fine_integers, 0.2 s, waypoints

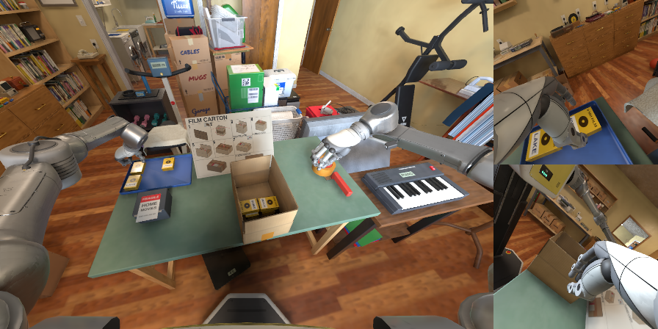R 555 -274 1032, -3 30 -95, -30 91 30, 10, tips 16 37 134, 25 63 135, 6 64 135, -11 64 131. L 746 581 864, 25 5 -97, 21 -98 0, 42, tips 12 -11 134, 16 -91 136, 7 -47 80, -11 -43 72. Base. Head 0 46. Camera 138 0 1469, 69 0 -72, 0 -100 0
55475,-27379,103219,-4749,30512,4774,999,1637,3745,13435,2480,6347,13538,631,6381,13523,-1132,6442,13149,74615,58066,86387,-30743,-3203,-4002,4213,1205,-1077,13405,1609,-9116,13563,661,-4704,8044,-1084,-4325,7162,0,0,0,-12,7980

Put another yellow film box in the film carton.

55451,-27448,103217,-4751,30513,4773,1026,1613,3749,13432,2489,6432,13540,632,6438,13565,-1135,6454,13150,74498,58073,82580,-30711,-3261,-4034,4192,1216,-1048,13406,1612,-9102,13563,661,-4762,7923,-1087,-4315,7098,32,54,-3,-44,7978
